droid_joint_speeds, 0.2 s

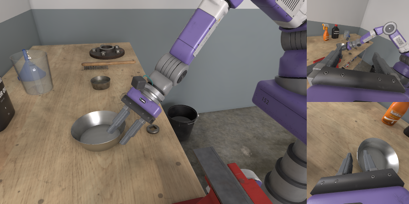R joints -18 59 -21 90 138 18 1, 668 -43 47, 71 32 -63, 63 -69 36, 35. L joints 49 3 -2 124 62 91 46, 338 266 313, 50 -86 -7, -85 -50 13, 94. Torso joints 274. Camera 678 347 389, -21 -82 -53, -97 24 3

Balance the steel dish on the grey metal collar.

[0.09, 0.16, 0.05, -0.20, -0.05, -0.02, 0.04, 0.63, 0.00, 0.00, 0.00, 0.00, 0.00, 0.00, 0.00, 0.00, 0.000]
